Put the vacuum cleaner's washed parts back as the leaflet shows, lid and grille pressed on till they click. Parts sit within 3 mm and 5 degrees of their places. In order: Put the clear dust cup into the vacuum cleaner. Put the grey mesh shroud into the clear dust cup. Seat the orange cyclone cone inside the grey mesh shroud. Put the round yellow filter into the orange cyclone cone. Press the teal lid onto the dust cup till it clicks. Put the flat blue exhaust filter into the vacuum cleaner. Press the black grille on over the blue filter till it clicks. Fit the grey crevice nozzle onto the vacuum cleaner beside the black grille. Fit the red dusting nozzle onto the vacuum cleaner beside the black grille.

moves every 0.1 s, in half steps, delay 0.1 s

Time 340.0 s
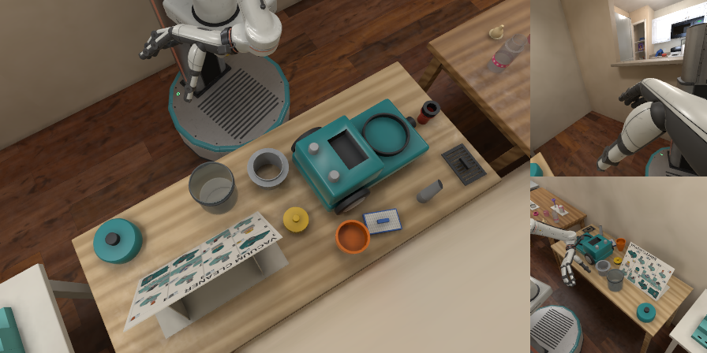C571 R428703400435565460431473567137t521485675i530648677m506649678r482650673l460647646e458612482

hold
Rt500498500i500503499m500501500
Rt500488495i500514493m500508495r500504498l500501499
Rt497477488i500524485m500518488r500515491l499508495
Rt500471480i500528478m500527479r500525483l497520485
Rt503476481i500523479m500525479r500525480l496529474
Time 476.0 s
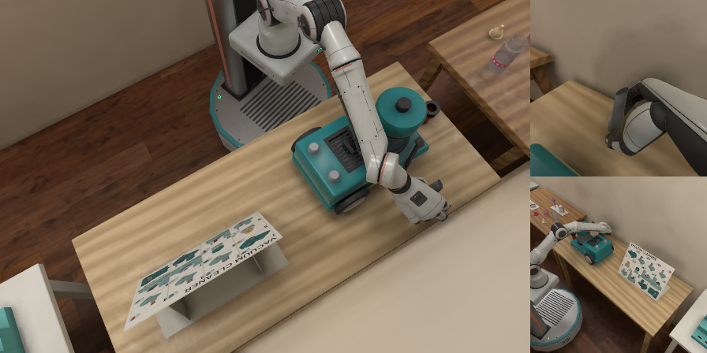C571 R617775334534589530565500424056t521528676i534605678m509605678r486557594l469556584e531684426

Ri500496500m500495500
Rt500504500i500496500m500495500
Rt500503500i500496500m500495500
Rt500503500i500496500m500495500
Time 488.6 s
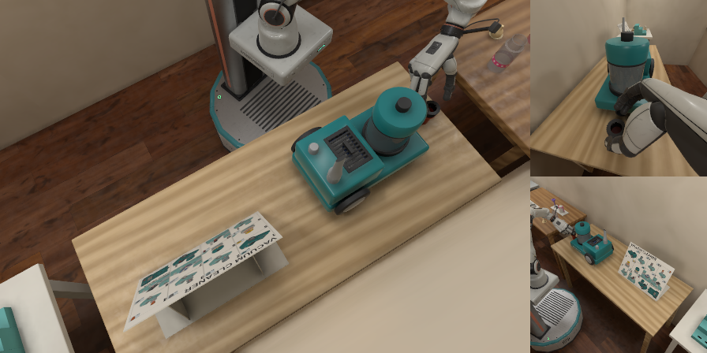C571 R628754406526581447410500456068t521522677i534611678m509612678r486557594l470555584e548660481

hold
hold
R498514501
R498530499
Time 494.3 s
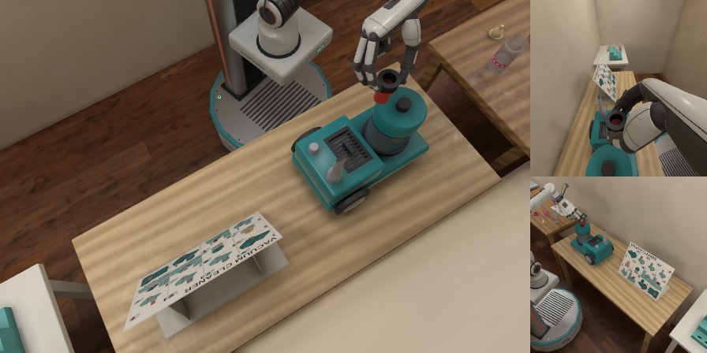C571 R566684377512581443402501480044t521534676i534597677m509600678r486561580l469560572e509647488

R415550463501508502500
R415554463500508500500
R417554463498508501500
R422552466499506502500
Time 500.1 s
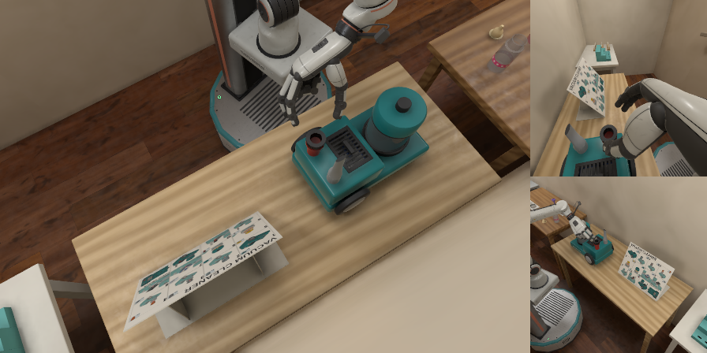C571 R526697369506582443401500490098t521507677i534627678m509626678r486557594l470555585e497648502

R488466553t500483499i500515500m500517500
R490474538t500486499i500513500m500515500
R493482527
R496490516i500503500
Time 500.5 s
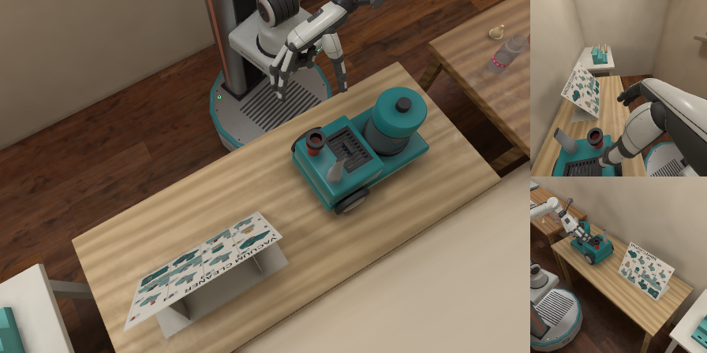C571 R523691379506582443401500490137t521487676i534645678m509646678r486557594l470555585e493649508

Ri500501500
hold
hold
hold
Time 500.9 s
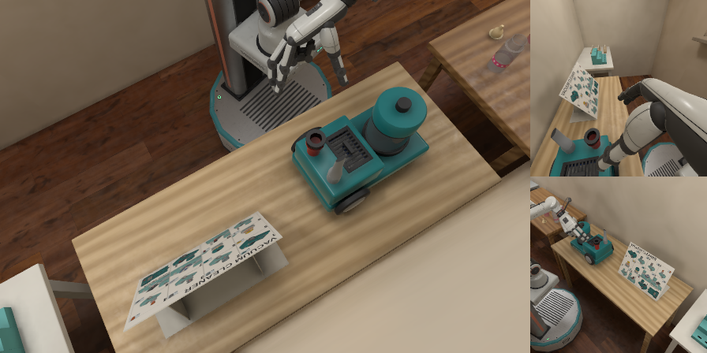C571 R523690381505582443401500490137t521484675i534649677m509649678r486557594l470555585e492649509

hold
hold
hold
hold
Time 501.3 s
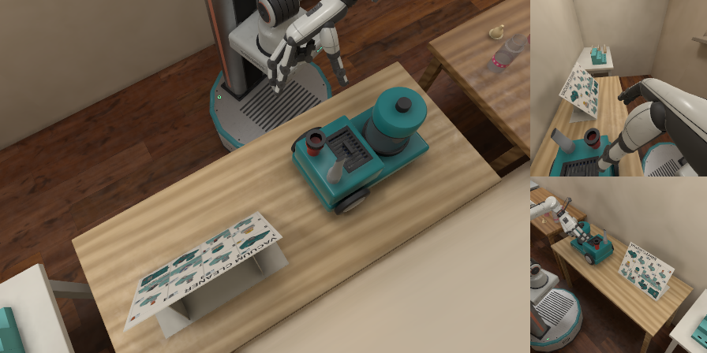C571 R523690381505582443401500490137t521484675i534648677m509649678r486557594l470555585e492649509

hold
hold
hold
hold
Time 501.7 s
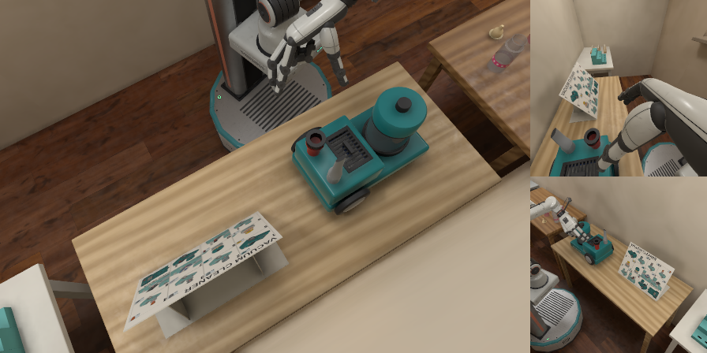C571 R523690381505582443401500490137t521484675i534648677m509649678r486557594l470555585e492649509

hold
hold
hold
hold
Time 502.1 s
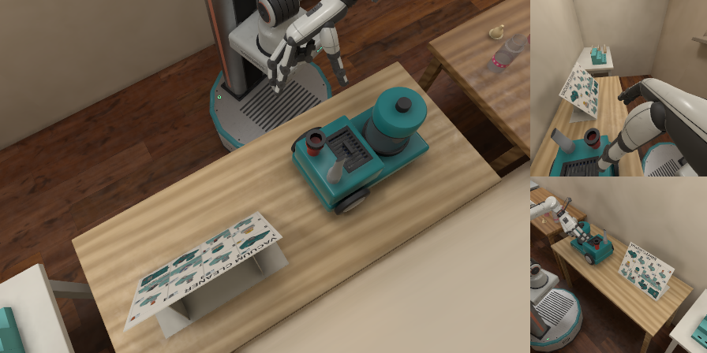C571 R523690381505582443401500490137t521484675i534648677m509649678r486557594l470555585e492649509

done
